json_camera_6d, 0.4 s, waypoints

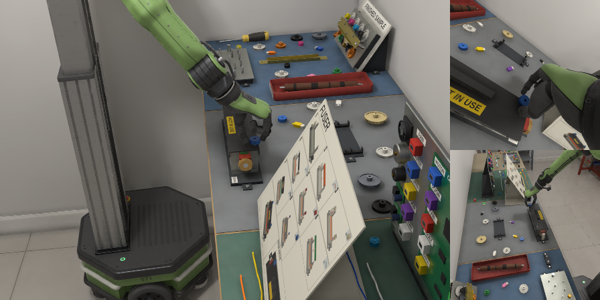R 74 -30 1439, 6 84 54, 100 -9 3, 16, tips 11 25 124, 21 67 125, 7 45 70, -10 41 62. Base. Camera 843, -6 -84 -53
{"arm": {"position": [0.074, -0.030, 1.439], "rotation": [-0.076, -0.534, 0.842, 0.995, -0.091, 0.032], "gripper": 0.016, "thumb": [0.011, 0.025, 0.124], "index": [0.021, 0.067, 0.125], "middle": [0.007, 0.045, 0.070], "ring": [-0.010, 0.041, 0.062]}, "base": [0.000, 0.000, 0.000]}

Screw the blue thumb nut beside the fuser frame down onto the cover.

{"arm": {"position": [0.074, -0.030, 1.439], "rotation": [-0.090, -0.536, 0.839, 0.995, -0.092, 0.048], "gripper": 0.000, "thumb": [0.006, 0.040, 0.123], "index": [0.026, 0.052, 0.123], "middle": [0.007, 0.045, 0.069], "ring": [-0.010, 0.041, 0.062]}, "base": [0.000, 0.000, 0.000]}
